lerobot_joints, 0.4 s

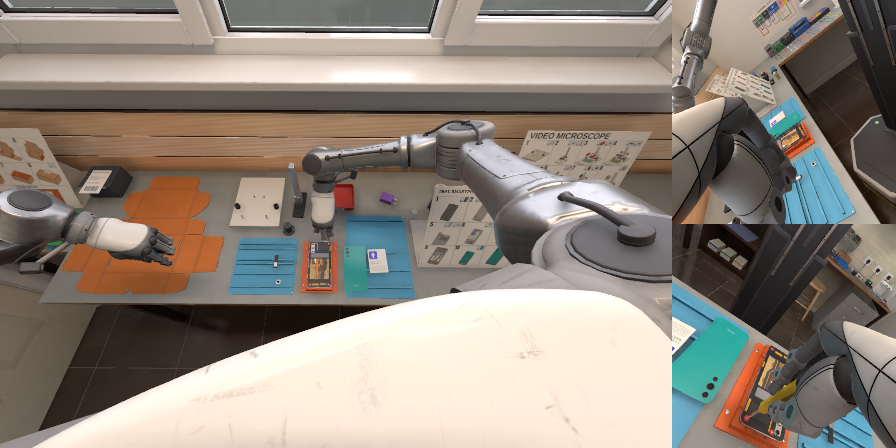R joints 54 35 -76 88 103 -79 -102, 489 -113 123, -2 2 -100, -92 38 3, 4, tips 17 38 134, 26 59 135, 8 58 135, -11 38 70. L joints 53 79 -88 96 -38 57 67, 451 300 273, -6 -17 -98, 31 94 -17, 0, tips 23 -48 87, 19 -52 135, 6 -47 80, -11 -44 71. Torso joints 911. Base. Head -18 60. Camera 120 -19 830, 47 -16 -87, -31 -95 0
{"right_j1.pos": 54.4, "right_j2.pos": 35.4, "right_j3.pos": -76.4, "right_j4.pos": 88.3, "right_j5.pos": 102.9, "right_j6.pos": -78.5, "right_j7.pos": -102.3, "right_grip.pos": 4, "right_thumb_x.pos": 16.5, "right_thumb_y.pos": 38.0, "right_thumb_z.pos": 133.5, "right_index_x.pos": 25.9, "right_index_y.pos": 58.6, "right_index_z.pos": 135.1, "right_middle_x.pos": 7.6, "right_middle_y.pos": 58.3, "right_middle_z.pos": 135.1, "right_ring_x.pos": -10.8, "right_ring_y.pos": 37.9, "right_ring_z.pos": 70.3, "left_j1.pos": 52.9, "left_j2.pos": 78.6, "left_j3.pos": -87.7, "left_j4.pos": 96.0, "left_j5.pos": -37.7, "left_j6.pos": 57.0, "left_j7.pos": 66.8, "left_grip.pos": 0, "left_thumb_x.pos": 22.5, "left_thumb_y.pos": -47.8, "left_thumb_z.pos": 86.5, "left_index_x.pos": 18.8, "left_index_y.pos": -52.2, "left_index_z.pos": 134.7, "left_middle_x.pos": 6.2, "left_middle_y.pos": -46.7, "left_middle_z.pos": 79.9, "left_ring_x.pos": -10.7, "left_ring_y.pos": -43.5, "left_ring_z.pos": 71.1, "t1.pos": 911.0, "forward.pos": 0.0, "left.pos": 0.0, "turn_left.pos": 0.0, "pan.pos": -18.1, "tilt.pos": 59.9}

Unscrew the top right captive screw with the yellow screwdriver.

{"right_j1.pos": 44.4, "right_j2.pos": 47.2, "right_j3.pos": -72.9, "right_j4.pos": 103.8, "right_j5.pos": 89.2, "right_j6.pos": -48.1, "right_j7.pos": -56.5, "right_grip.pos": 0, "right_thumb_x.pos": 19.6, "right_thumb_y.pos": 55.1, "right_thumb_z.pos": 127.6, "right_index_x.pos": 23.6, "right_index_y.pos": 49.7, "right_index_z.pos": 131.6, "right_middle_x.pos": 6.3, "right_middle_y.pos": 47.9, "right_middle_z.pos": 129.9, "right_ring_x.pos": -10.8, "right_ring_y.pos": 37.9, "right_ring_z.pos": 70.3, "left_j1.pos": 52.8, "left_j2.pos": 78.6, "left_j3.pos": -87.7, "left_j4.pos": 95.9, "left_j5.pos": -37.7, "left_j6.pos": 57.0, "left_j7.pos": 66.8, "left_grip.pos": 0, "left_thumb_x.pos": 23.0, "left_thumb_y.pos": -47.8, "left_thumb_z.pos": 86.6, "left_index_x.pos": 18.2, "left_index_y.pos": -52.3, "left_index_z.pos": 134.8, "left_middle_x.pos": 6.2, "left_middle_y.pos": -46.7, "left_middle_z.pos": 79.8, "left_ring_x.pos": -10.6, "left_ring_y.pos": -43.5, "left_ring_z.pos": 71.0, "t1.pos": 910.8, "forward.pos": 0.0, "left.pos": 0.0, "turn_left.pos": 0.0, "pan.pos": -17.9, "tilt.pos": 59.9}
